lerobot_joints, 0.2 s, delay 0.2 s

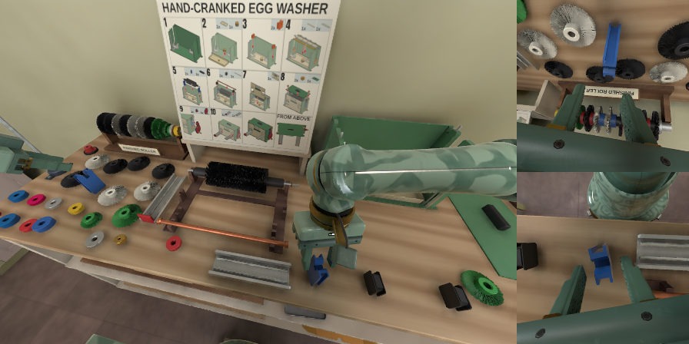R joints 108 26 -99 122 138 -103 109, 343 -84 73, -27 -8 -96, -28 96 0, 44. L joints 89 105 -81 88 140 -65 -29, 443 620 135, 60 -22 -77, 34 94 0, 45. Torso joints 220. Base. Head 11 45. Camera 199 16 455, 69 13 -71, 19 -98 0
{"right_j1.pos": 107.7, "right_j2.pos": 26.4, "right_j3.pos": -99.0, "right_j4.pos": 122.0, "right_j5.pos": 137.5, "right_j6.pos": -102.9, "right_j7.pos": 109.5, "right_grip.pos": 40, "left_j1.pos": 89.1, "left_j2.pos": 105.3, "left_j3.pos": -80.6, "left_j4.pos": 87.6, "left_j5.pos": 139.9, "left_j6.pos": -65.2, "left_j7.pos": -29.4, "left_grip.pos": 41, "t1.pos": 219.6, "forward.pos": 0.0, "left.pos": 0.0, "turn_left.pos": 0.0, "pan.pos": 10.9, "tilt.pos": 44.9}

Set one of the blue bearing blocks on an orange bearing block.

{"right_j1.pos": 107.4, "right_j2.pos": 26.4, "right_j3.pos": -99.1, "right_j4.pos": 122.0, "right_j5.pos": 137.0, "right_j6.pos": -102.7, "right_j7.pos": 109.5, "right_grip.pos": 40, "left_j1.pos": 89.1, "left_j2.pos": 105.3, "left_j3.pos": -80.6, "left_j4.pos": 87.6, "left_j5.pos": 139.9, "left_j6.pos": -65.1, "left_j7.pos": -29.4, "left_grip.pos": 41, "t1.pos": 219.6, "forward.pos": -0.1, "left.pos": 0.0, "turn_left.pos": 0.0, "pan.pos": 10.9, "tilt.pos": 45.0}
